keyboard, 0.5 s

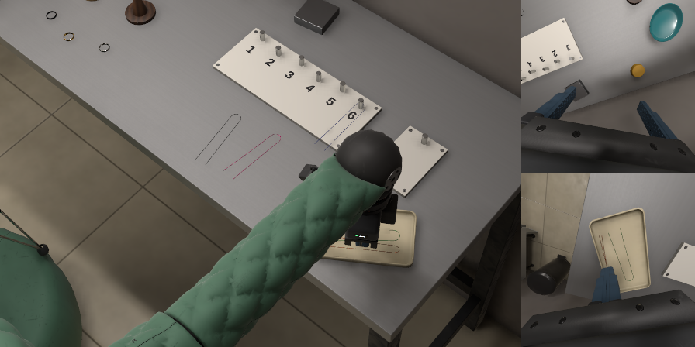R 81 1177 640, 0 100 0, 17 0 99, 0. L -77 1048 1225, 0 100 0, -25 0 97, 110. Camera 2054, -5 84 54, 100 6 0

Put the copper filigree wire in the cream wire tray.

R> d3 f23 w11 z3 L> d1
